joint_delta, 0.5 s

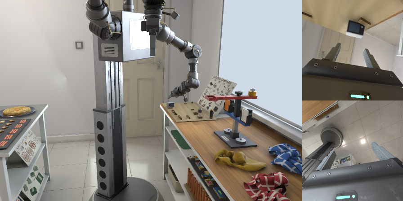R joints -28 138 27 110 -64 34 113, 459 -420 558, 0 0 -100, 48 -88 0, 110. L joints 53 53 -133 86 -72 -10 -75, 75 590 106, -71 41 -57, -50 -87 0, 70. Torso joints 930. Base. Camera 955 -1287 629, -48 84 -26, 86 50 0

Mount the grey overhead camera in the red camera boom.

R501500500500499501500500 L457504529467513485473500 B500500500
